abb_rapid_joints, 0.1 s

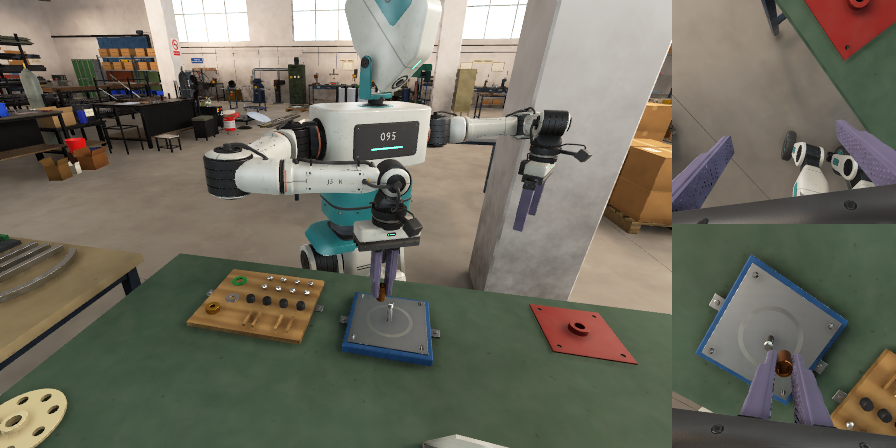R joints 91 41 -93 113 90 -88 82, 410 -154 99, 0 -1 -100, -18 -98 1, 18. L joints 99 76 -88 122 -82 99 -109, 361 340 167, 0 1 -100, 43 -91 -1, 128. Torso joints 372. Base. Camera 901 -481 539, -83 36 -43, 40 92 1
T_ROB_R: MoveAbsJ [91.0,41.3,-92.6,112.7,90.1,-88.4,81.8], vmax, fine, tool0;
T_ROB_R: g_MoveTo 18.2;
T_ROB_L: MoveAbsJ [99.1,76.4,-87.8,121.9,-82.5,98.5,-108.8], vmax, fine, tool0;
T_ROB_L: g_MoveTo 128.0;
Set_torso [372.2];
Set_base [0.0,0.0,0.0];

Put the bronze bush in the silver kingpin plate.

T_ROB_R: MoveAbsJ [91.1,37.6,-92.9,109.8,90.0,-87.7,82.6], vmax, fine, tool0;
T_ROB_R: g_MoveTo 14.3;
T_ROB_L: MoveAbsJ [99.2,76.4,-87.7,121.9,-82.3,98.6,-108.8], vmax, fine, tool0;
Set_torso [371.0];
Set_base [-0.3,-0.1,0.0];
